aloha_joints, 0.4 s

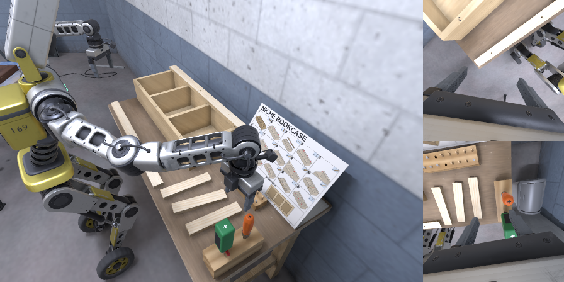R joints 95 74 -71 36 71 -106 -39, 354 -694 252, 0 1 -100, -1 -100 -1, 66. L joints 138 73 -121 124 110 -96 -6, 331 298 272, 0 0 -100, -82 -57 0, 110. Torso joints 361. Base. Camera 51 -953 810, 47 59 -66, 79 -62 1
[2.407, 1.270, -2.103, 2.169, 1.912, -1.669, -0.113, 1.00, 1.662, 1.285, -1.230, 0.636, 1.242, -1.844, -0.679, 0.60, 0.361, 0.000, 0.000, 0.000]

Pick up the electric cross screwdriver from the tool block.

[2.408, 1.277, -2.103, 2.169, 1.909, -1.672, -0.117, 1.00, 1.660, 1.286, -1.230, 0.642, 1.243, -1.845, -0.673, 0.60, 0.361, 0.000, 0.000, -0.115]
